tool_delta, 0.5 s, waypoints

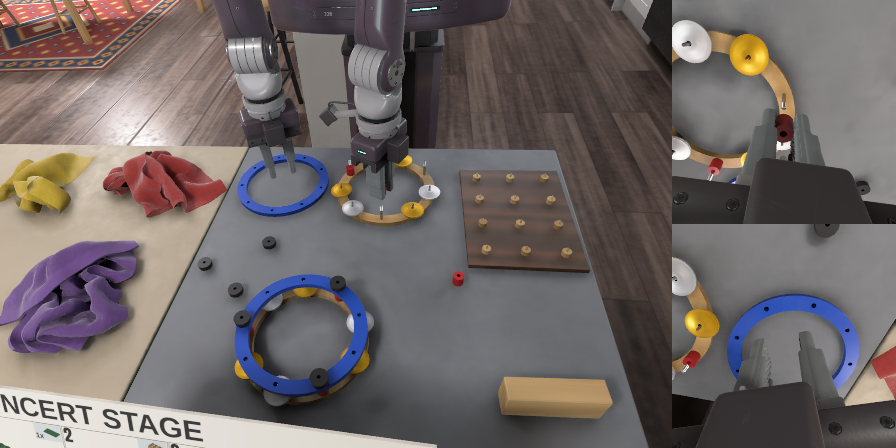R -154 486 638, 0 100 1, -96 0 -30, 28. L 29 501 576, 0 100 0, -61 0 -80, 16. Base. Camera 592, -7 71 70, 99 10 0

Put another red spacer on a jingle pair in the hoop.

R500500500 L498501530500500500497 B500500500
